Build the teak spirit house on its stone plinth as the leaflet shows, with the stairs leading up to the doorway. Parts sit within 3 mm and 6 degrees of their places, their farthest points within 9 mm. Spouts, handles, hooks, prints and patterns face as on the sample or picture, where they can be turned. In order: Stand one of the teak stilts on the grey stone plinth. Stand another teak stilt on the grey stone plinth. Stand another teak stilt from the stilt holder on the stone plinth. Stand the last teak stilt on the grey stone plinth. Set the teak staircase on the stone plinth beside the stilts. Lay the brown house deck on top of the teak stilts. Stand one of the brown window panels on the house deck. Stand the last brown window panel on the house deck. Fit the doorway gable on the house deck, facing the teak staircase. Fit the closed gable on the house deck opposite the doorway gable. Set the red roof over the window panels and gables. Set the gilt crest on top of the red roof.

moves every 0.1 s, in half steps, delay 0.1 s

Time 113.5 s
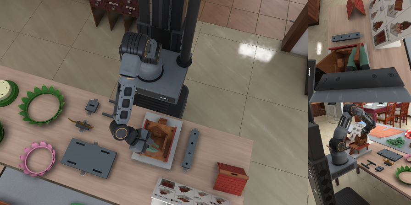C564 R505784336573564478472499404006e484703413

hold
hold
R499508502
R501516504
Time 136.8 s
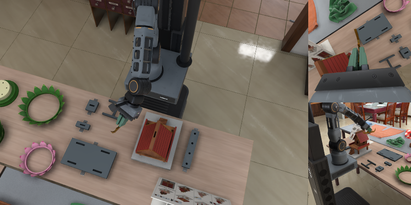C564 R469763357458573446421500562004e496689459

R598468462499464497500
R598474462498468499500
R596486461500470500500
R586502464501476498500
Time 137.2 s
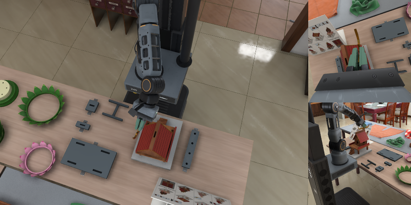C564 R492756349474573436407500537004e495689458

R555522477501484498500
R522534491
R504526499500498500500
hold
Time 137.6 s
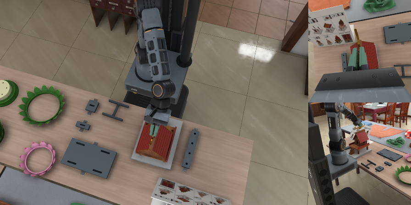C564 R502760346481573434404500528004e496689453

hold
hold
R499510497500498500500
R501520498
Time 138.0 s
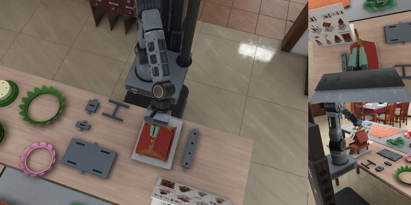C564 R502761346481573434404500528004e496689453

R501522498
R500520500
R500518500
R500518500
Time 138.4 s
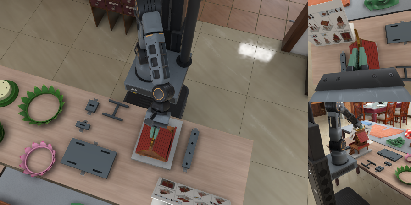C564 R502765345482573434404500527004e496689451

hold
hold
R499514497
R497520497
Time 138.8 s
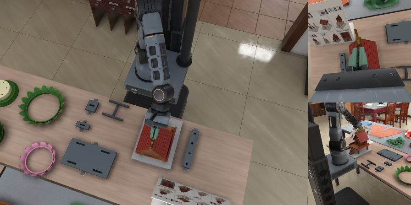C564 R503767345482573434404500527004e497689450

R498522495
R497520497
R499512497
R500502500500500500517
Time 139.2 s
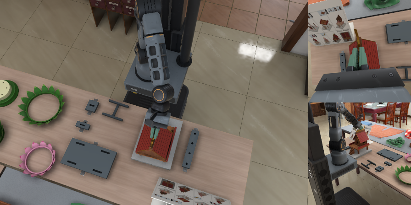C564 R503767345482573434404500527004e497689450

R500500500
hold
hold
hold
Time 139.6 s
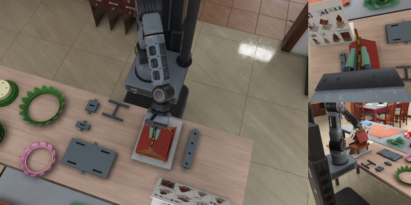C564 R503767345482573434404500527021e496689450

hold
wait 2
R501482504
R503466510500500500538
R505456517
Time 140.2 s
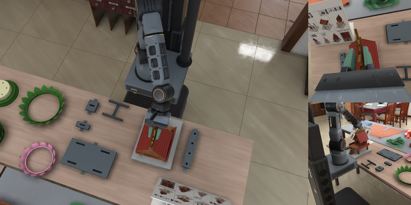C564 R503765346482573434404500527021e496689451

R507452523
R513456541
R518462557
R519468566
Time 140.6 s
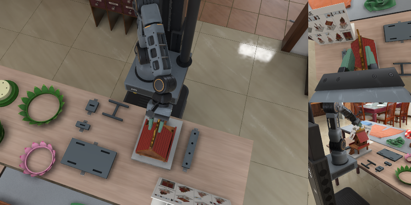C564 R505755353482573434404500527039e493689464

R519474566
R515480554
R512484538
R506492519
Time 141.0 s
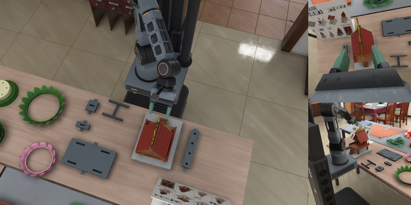C564 R508750365482573434404500527059e489691474

hold
R500502500
hold
hold
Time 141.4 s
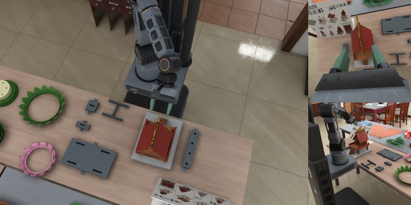C564 R509749368482573434404500527059e487692476

hold
hold
hold
hold
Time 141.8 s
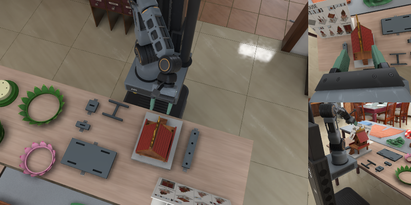C564 R509749368482573434404500527059e487692476

hold
hold
hold
hold
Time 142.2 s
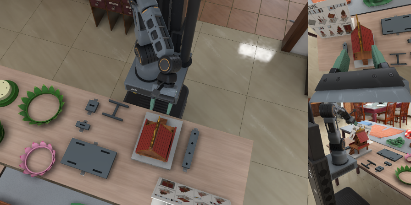C564 R509749368482573434404500527059e487692476

done
